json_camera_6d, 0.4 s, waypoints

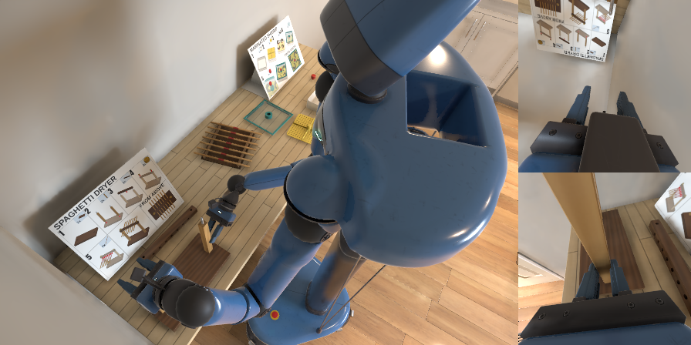R -185 242 1207, -47 88 4, -83 -46 30, 23. L -295 239 766, -77 -8 63, -51 67 -54, 50. Base. Camera 1234, 4 -59 -81
{"right": {"position": [-0.185, 0.242, 1.207], "rotation": [-0.285, -0.108, -0.953, -0.834, -0.462, 0.302], "gripper": 0.023}, "left": {"position": [-0.295, 0.239, 0.766], "rotation": [0.376, 0.737, 0.561, -0.508, 0.671, -0.541], "gripper": 0.050}, "base": [0.000, 0.000, 0.000]}

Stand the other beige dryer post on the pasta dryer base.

{"right": {"position": [-0.186, 0.243, 1.209], "rotation": [-0.285, -0.108, -0.953, -0.834, -0.462, 0.302], "gripper": 0.050}, "left": {"position": [-0.295, 0.240, 0.766], "rotation": [0.377, 0.737, 0.561, -0.508, 0.671, -0.540], "gripper": 0.050}, "base": [0.000, 0.000, 0.000]}
